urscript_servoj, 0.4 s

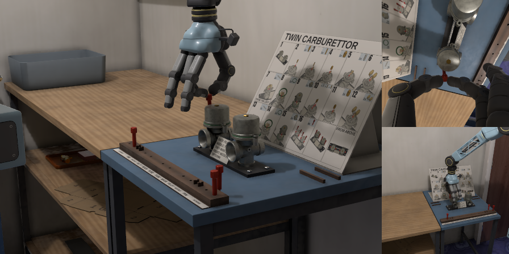R joints -6 43 15 90 -15 47 -155, 775 203 940, 3 -1 -100, -100 -3 -3, 7, tips 0 -17 158, 30 95 176, 0 13 161, -30 95 176. Torso joints 511. Base. Camera -172 -953 1232, 59 77 -24, 79 -62 -3
servoj([-0.1084, 0.7471, 0.2565, 1.5743, -0.2587, 0.8285, -2.6988])
rq_move(243)
set_thumb([0.000, -0.017, 0.158])
set_index([0.030, 0.095, 0.176])
set_middle([0.000, 0.013, 0.161])
set_ring([-0.030, 0.095, 0.176])
set_torso([0.511])
set_base([0.000, 0.000, 0.0000])

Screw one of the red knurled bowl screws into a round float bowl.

servoj([-0.1058, 0.7393, 0.2606, 1.5722, -0.2571, 0.8407, -2.7002])
rq_move(255)
set_thumb([0.000, -0.003, 0.148])
set_middle([0.000, -0.008, 0.148])
set_base([0.000, 0.000, 0.0001])
